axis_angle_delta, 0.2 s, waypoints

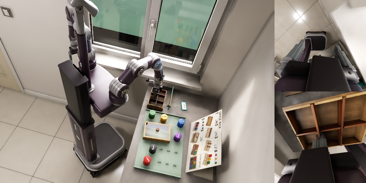R 481 -169 40, 0 0 -100, -82 -58 0, 4. L 104 433 196, 0 -1 -100, 98 -20 0, 94. Base. Camera -528 -895 1544, 46 43 -77, 76 -65 9

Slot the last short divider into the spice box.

right position: 0.0 0.0 -0.6; rotation: 0.80 0.60 0.00 0.1; gripper: 0.0
left position: 0.0 0.0 0.0; rotation: 0.61 -0.79 0.01 0.1
base: 0.0 0.0 0.0
